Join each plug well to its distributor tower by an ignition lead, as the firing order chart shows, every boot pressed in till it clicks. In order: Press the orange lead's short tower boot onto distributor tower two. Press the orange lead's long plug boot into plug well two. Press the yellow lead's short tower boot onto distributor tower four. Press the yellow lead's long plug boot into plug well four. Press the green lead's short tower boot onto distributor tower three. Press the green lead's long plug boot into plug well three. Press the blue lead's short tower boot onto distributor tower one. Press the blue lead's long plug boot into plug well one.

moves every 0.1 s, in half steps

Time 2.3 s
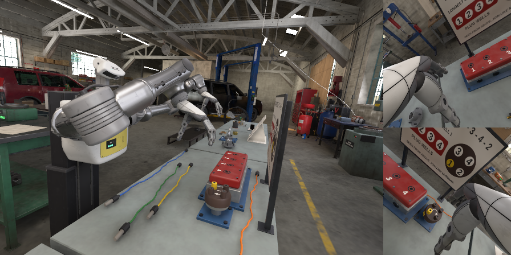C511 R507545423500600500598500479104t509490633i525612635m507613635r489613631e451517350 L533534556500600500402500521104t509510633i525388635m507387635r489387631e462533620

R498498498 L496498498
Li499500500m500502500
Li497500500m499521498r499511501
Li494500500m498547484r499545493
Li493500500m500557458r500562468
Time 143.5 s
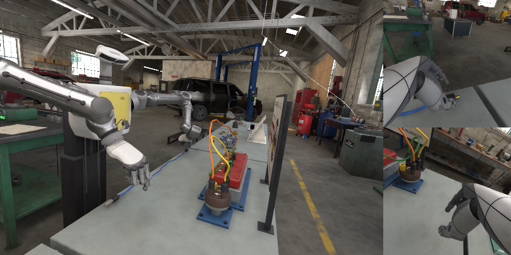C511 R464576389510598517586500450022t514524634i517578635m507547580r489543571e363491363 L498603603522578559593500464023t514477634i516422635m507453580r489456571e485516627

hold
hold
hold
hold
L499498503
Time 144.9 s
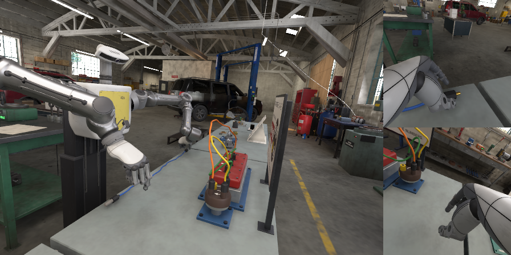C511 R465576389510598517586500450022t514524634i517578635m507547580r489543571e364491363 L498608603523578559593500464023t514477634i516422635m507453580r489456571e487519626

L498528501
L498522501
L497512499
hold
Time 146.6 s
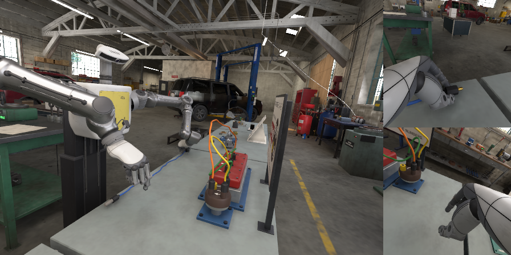C511 R464576389510598517586500450022t514524634i517578635m507547580r489543571e363491363 L498613603523577559593500464007t516467634i517435635m507453579r489456570e488523625

Lt502479493i503519493r500500497
Lt501486496i502513496m500500497r500500497
Lt501487497m500500497r500500497
Lt501488497m500500497r500500497
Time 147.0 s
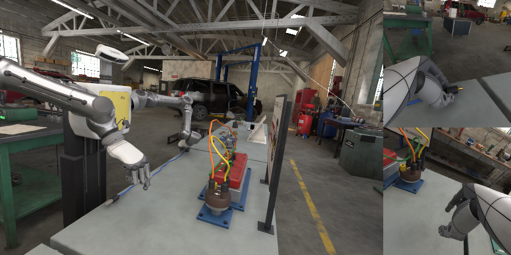C511 R464576389510598517586500450022t514524634i517578635m507547580r489543571e363491363 L498613603523577559593500464004t516465634i517437635m507452575r489456566e488523625

Lt501488497m500500497r500500497
Lt500488496m500500497r500499497
Lt500488496m500500497r500499497
L498496501t500488496m500500497r500499497
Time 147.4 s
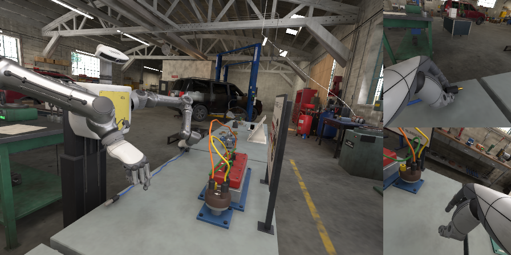C511 R464576389510598517586500450022t514524634i517578635m507547580r489543571e363491363 L498613603523577559593500464004t516465633i517436635m507452571r489455562e488523625

L500486500496498500500t500488496m500500497r500499498
L505474496493494499500t500488496m500499497r500499499
L519468482488486496500t500488496r500499499
L535470464482478492500t500488497
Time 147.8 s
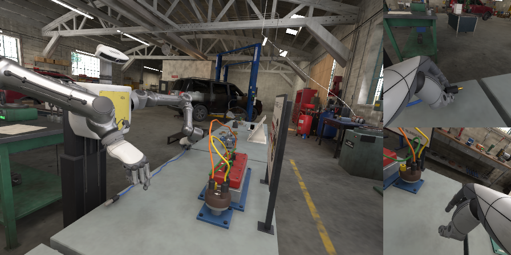C511 R464576389510598517586500450022t514524634i517578635m507547580r489543571e363491363 L501608600521581555596495471005t516465633i517436635m507451568r489454560e487519626

L550474448478474489500t500488497
L558476436478474487500t500488496
L565474426478474487500t500488496
L565472425478474487500t500486495i502513495
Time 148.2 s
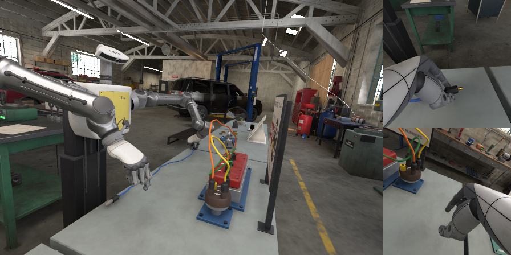C511 R465576389510598517586500450022t514524634i517578635m507547580r489543571e364491363 L515603585518587545598484492005t516465633i517436635m507451568r489454560e489516622

L564472423480474487500t500486496
L562472424480476488500t501483494i503517493e524492463
L559472421478476487500t501480493i503520492
L554470418478476487500t502477491i504522490
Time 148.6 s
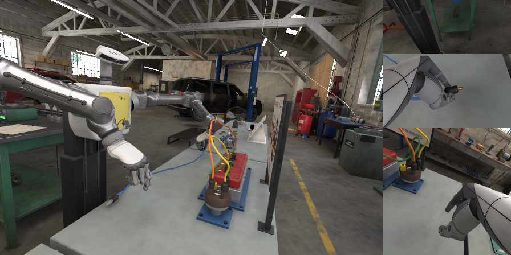C511 R465576389510598517586500450022t514524634i517578635m507547580r489543571e363491363 L528597567519592535596475514004t516464633i517437635m507451568r489454560e495515615

L548470416478478487500t502474489i505525488
L544470416477478485500t503471487i506528486
L538468412474478484500t502472488
L531466406473478485500t502473488
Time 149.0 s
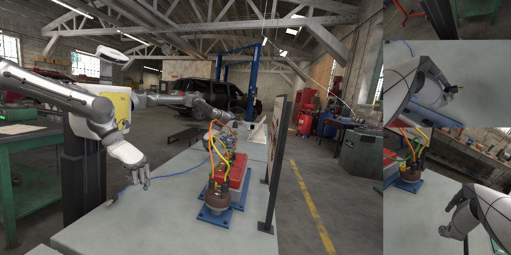C511 R464576389510598517586500450022t514524634i517578635m507547580r489543571e363491363 L538591547523595522589470535002t516463633i517438634m507451568r489454560e498515608

L520466406473478485500t502473488e512494476
L508468406473480487500t502473488e508494482
L495468407473482487500t502473488e506496487
L484468405473484485500t502473488
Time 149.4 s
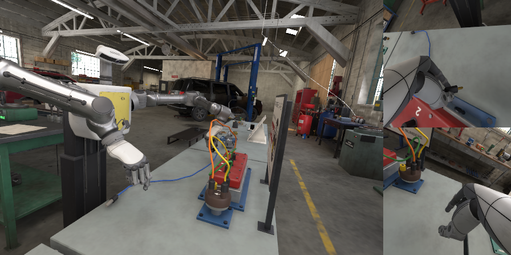C511 R464576389510598518586500450022t514524634i517578635m507547580r489543571e363491363 L540583526530595508579470553002t517463633i517437634m507451568r489454560e500513604

L475468405471484486500t502473488
L469470407471486486500t502473488
L466472408471488488500t502473488
L461472408473490487500t502473488e507502484
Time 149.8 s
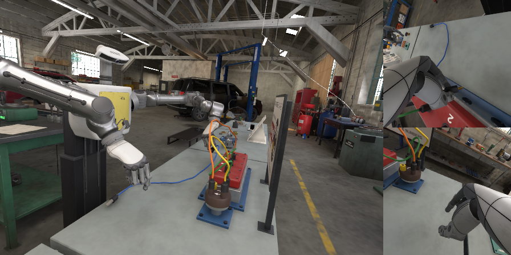C511 R464576389510598518586500450022t514524634i517578635m507547580r489543571e363491363 L535577504539592493570475567002t517463633i517437634m507451568r489454560e501514602

L458472407473492487500t502473488
L456472406474494489500t502473488
L458476407474494489500t502473488
L465478406474496489500t502473488
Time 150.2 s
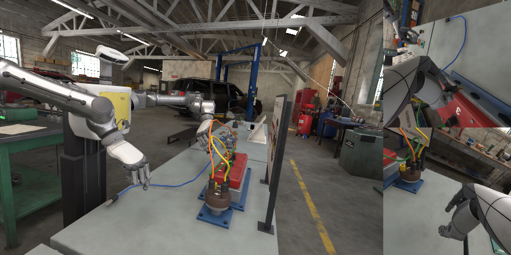C511 R464576389510598518586500450022t514524634i517578635m507547580r489543571e363491363 L528571483548586480564482575002t517463633i517437634m507451568r489454560e504515596

L470478404475500491500t502473489
L476480402477502490500t502473489
L484482401477502490500t502473488e515528436
L491484402479504491500t502473488e513528430
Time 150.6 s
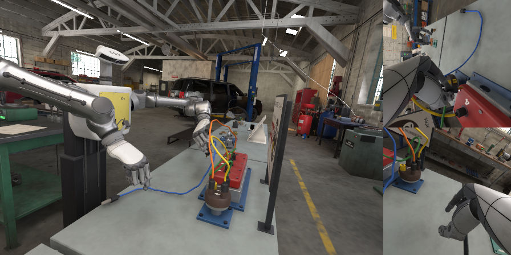C511 R464576389510598517586500450022t514524634i517578635m507547580r489543571e363491363 L524566460553578466564490576002t517463633i517438634m507451568r489454560e507521584

L497488402481506490500t502473488e510534427
L504492402481508490500t502473488
L510500401482510492500t501473488
L512506405482508492500t501473489
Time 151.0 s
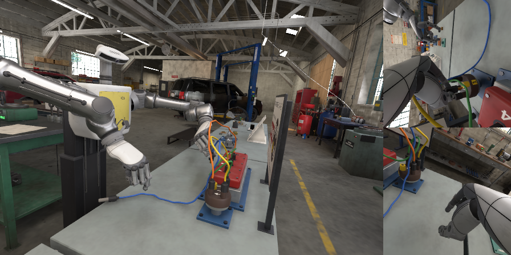C511 R464576389510598518586500450022t514524634i517578635m507547580r489543571e363491363 L527565438554570454568496573002t517463633i517438634m507451568r489454560e509527567

L509520421484506491500t501473489
L506532439486506493500t501473488
L503536460489504494500t501473488
L500534478491502495500t501473488
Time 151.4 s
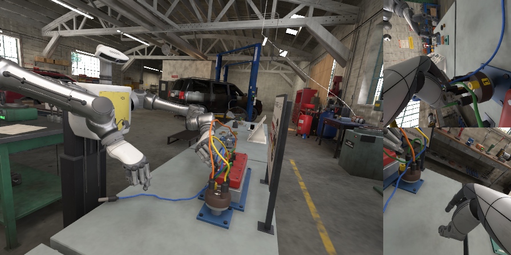C511 R464576389510598518586500450022t514524634i517578635m507547580r489543571e363491363 L529571425555564447570499572002t517463633i517438634m507451568r489454560e508534556

L500528489t501476490i505525488
L502518495t499484495i503518493m500500499r500499499
L500508500t499490497i502511496
L498502501t499489497
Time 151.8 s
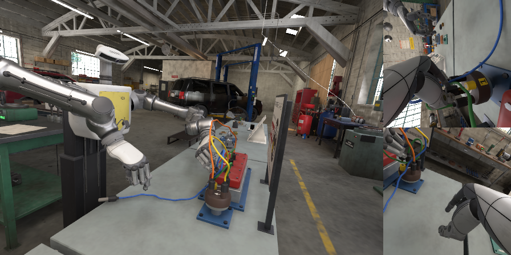C511 R464576389510598518586500450022t514524634i517578635m507547580r489543571e363491363 L529574423556563446570499571005t516465634i517437635m507451567r489453559e507538554

Lt499487496r500500501
Lt499487496m500500501
Lt500487496
Lt500487496
L498498505t500486496
Lt500486496
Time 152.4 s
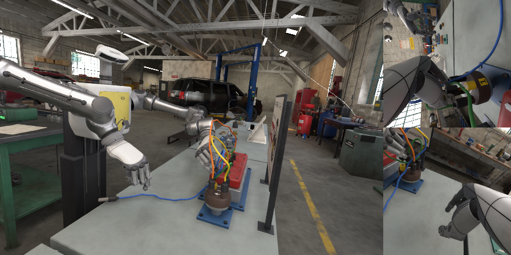C511 R464576389510598518586500450022t514524634i517578635m507547580r489543571e363491363 L529574423556563446570499571008t516467634i517435635m507451568r489453560e507538554

Lt500485496
Lt500485495
Lt500485495
Lt500485495
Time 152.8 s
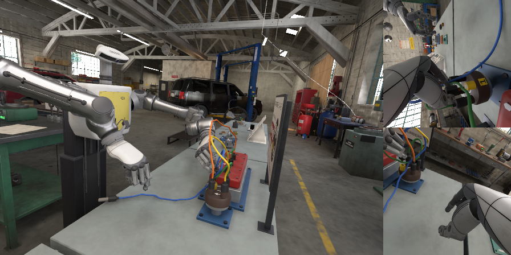C511 R464576389510598518586500450022t514524634i517578635m507547580r489543571e363491363 L529574423556563446570499571008t516468634i517435635m507451568r489453560e507538554

L497500503498500501500t500485496
L497502503496500501500t500485496
L497504503496500500500t500485496
L496504501494500500500t500485496
